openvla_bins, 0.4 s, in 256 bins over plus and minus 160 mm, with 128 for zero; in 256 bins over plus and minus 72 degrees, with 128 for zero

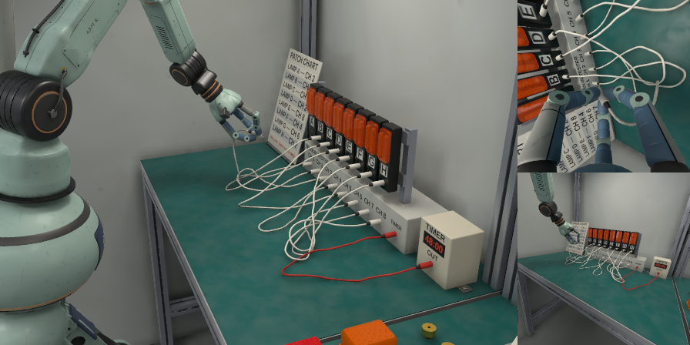R -13 -106 1551, 68 66 31, -66 37 66, 8, tips 0 -15 144, 9 4 145, -10 5 146. Base. Camera 681, -2 -92 -40

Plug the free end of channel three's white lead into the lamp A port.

177 122 161 97 99 87 15 128 130 127 125 127 126 131 127 126 128 128 128
